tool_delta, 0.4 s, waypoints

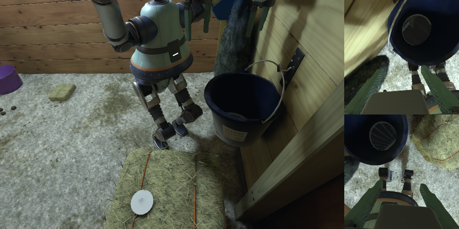R 73 252 622, 0 100 0, -78 0 -63, 77. L 340 317 756, 0 100 0, -78 0 -63, 80. Camera 1396, -6 74 67, 100 8 0

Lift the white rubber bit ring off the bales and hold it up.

R514552523500506502493 L500500500
